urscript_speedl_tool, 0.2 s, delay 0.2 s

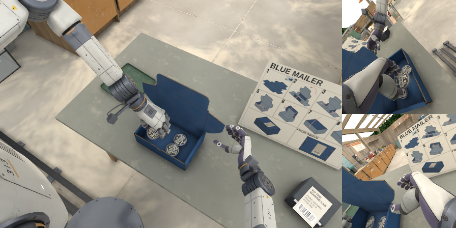R 186 740 354, -68 37 63, 68 0 73, 60, tips 15 9 124, 21 84 125, 4 84 125, -13 85 121, -27 87 109. L -68 758 381, 0 100 4, -88 -1 47, 48, tips 16 -14 124, 21 -78 125, 4 -76 125, -12 -71 122, -27 -73 109. Base. Camera 1656, -1 86 52, 100 1 0

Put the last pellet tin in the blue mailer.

speedl(in_tool([0.000, 0.000, 0.000, 0.00, 0.00, 0.00]), a=5) # right
rq_move(97) # right
set_thumb([0.000, 0.000, 0.000]) # right
set_index([0.000, 0.000, 0.000]) # right
set_middle([0.000, 0.000, 0.000]) # right
set_ring([0.000, 0.000, 0.000]) # right
set_little([0.000, 0.000, 0.000]) # right
speedl(in_tool([0.000, 0.009, 0.086, 0.00, 0.00, 0.00]), a=5) # left
rq_move(168) # left
set_thumb([0.000, 0.000, 0.000]) # left
set_index([0.000, 0.000, 0.000]) # left
set_middle([0.000, 0.000, 0.000]) # left
set_ring([0.000, 0.000, 0.000]) # left
set_little([0.000, 0.000, 0.000]) # left
set_base([0.000, 0.000, 0.00])
